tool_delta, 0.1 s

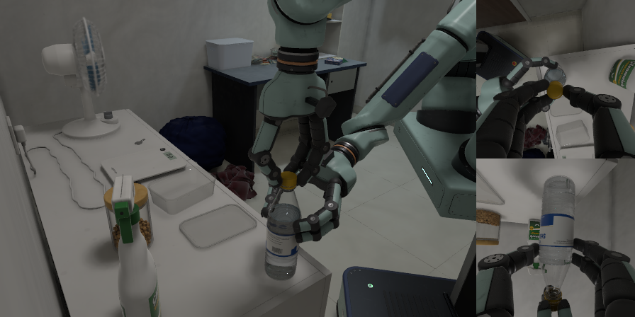R 92 387 526, -67 35 -66, 70 0 -71, 53, tips 0 -38 176, 15 37 178, -15 37 177. L 87 291 524, -1 100 0, -86 0 -50, 19, tips 0 23 176, 15 -20 178, -15 -16 177. Camera 510, 0 45 89, 100 -1 0

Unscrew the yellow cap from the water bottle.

R503500501500500500485t500529491i500477494m500477494 L500500499500500496485t500481492i500516494m500514494
